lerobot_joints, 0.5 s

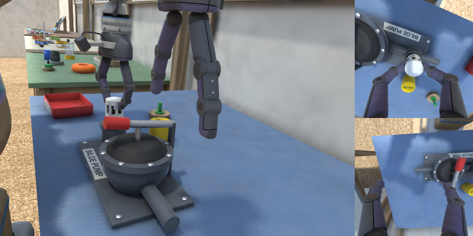R joints 150 28 -117 113 -73 46 80, 334 -227 221, 0 0 -100, 0 100 0, 126, tips 0 -74 146, 0 74 147. L joints 130 5 -105 109 -67 31 132, 321 79 126, 0 0 -100, -44 90 0, 34, tips 0 26 146, 0 -25 146. Torso joints 414. Base. Camera 210 -495 305, 40 85 -34, 91 -39 10
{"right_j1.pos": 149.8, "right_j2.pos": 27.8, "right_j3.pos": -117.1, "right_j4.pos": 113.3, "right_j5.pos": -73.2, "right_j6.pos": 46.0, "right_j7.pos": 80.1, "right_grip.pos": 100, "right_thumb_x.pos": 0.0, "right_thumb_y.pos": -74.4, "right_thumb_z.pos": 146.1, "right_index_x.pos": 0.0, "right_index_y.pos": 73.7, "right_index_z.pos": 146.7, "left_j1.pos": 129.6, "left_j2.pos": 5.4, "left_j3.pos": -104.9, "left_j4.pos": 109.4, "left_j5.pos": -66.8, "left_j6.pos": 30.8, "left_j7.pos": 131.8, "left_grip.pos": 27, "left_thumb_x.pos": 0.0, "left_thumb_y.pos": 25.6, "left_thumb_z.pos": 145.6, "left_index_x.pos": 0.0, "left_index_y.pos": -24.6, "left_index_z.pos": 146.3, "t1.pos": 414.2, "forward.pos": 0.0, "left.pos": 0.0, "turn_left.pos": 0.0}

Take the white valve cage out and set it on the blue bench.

{"right_j1.pos": 149.8, "right_j2.pos": 27.8, "right_j3.pos": -117.1, "right_j4.pos": 113.1, "right_j5.pos": -73.2, "right_j6.pos": 46.1, "right_j7.pos": 80.0, "right_grip.pos": 100, "right_thumb_x.pos": 0.0, "right_thumb_y.pos": -74.4, "right_thumb_z.pos": 146.1, "right_index_x.pos": 0.0, "right_index_y.pos": 73.6, "right_index_z.pos": 146.7, "left_j1.pos": 135.1, "left_j2.pos": 11.8, "left_j3.pos": -108.1, "left_j4.pos": 107.2, "left_j5.pos": -69.0, "left_j6.pos": 36.9, "left_j7.pos": 121.8, "left_grip.pos": 15, "left_thumb_x.pos": 0.0, "left_thumb_y.pos": 10.0, "left_thumb_z.pos": 140.8, "left_index_x.pos": 0.0, "left_index_y.pos": -1.5, "left_index_z.pos": 138.2, "t1.pos": 414.0, "forward.pos": -0.1, "left.pos": 0.1, "turn_left.pos": 0.0}
